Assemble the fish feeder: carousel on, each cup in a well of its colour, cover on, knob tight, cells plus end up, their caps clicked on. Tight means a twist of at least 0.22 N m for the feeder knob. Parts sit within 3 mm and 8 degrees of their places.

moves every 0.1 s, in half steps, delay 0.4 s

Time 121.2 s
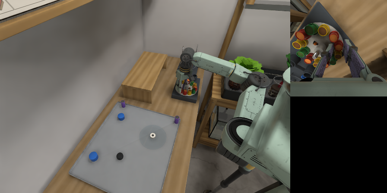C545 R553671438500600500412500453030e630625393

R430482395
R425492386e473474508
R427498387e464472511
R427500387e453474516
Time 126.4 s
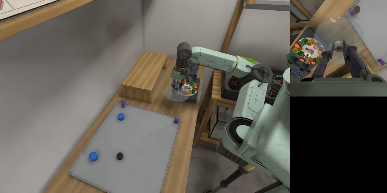C545 R543651416500600499412500452027e626613391

R547526567e503520505
R527528540e504516503
R512526518e504512501
R503516505
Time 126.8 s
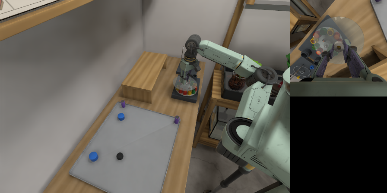C545 R560652440500600499412499453027e631616390

R498508500500498500500
R498502500
hold
R500500500
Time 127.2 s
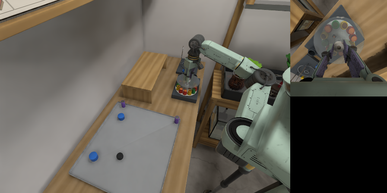C545 R565658447500600500412500453027e631619390

R500510500
R500522500
R500528500
R500528500
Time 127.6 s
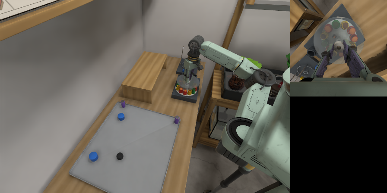C545 R565658447500600500412500452027e631619390

R500524500
R500520500
R500512500
hold
